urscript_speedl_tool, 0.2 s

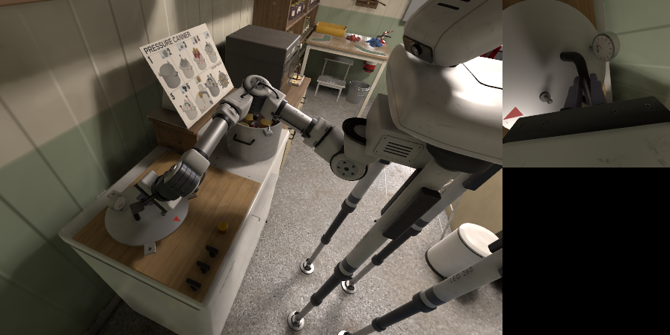R -269 567 418, -64 73 25, -68 -69 26, 16. Base. Camera 1528, 6 69 72, 100 -9 0

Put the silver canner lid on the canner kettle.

speedl(in_tool([-0.180, 0.022, -0.175, 0.00, 0.00, 0.00]), a=5)
rq_move(255)
set_base([0.000, 0.000, 0.00])
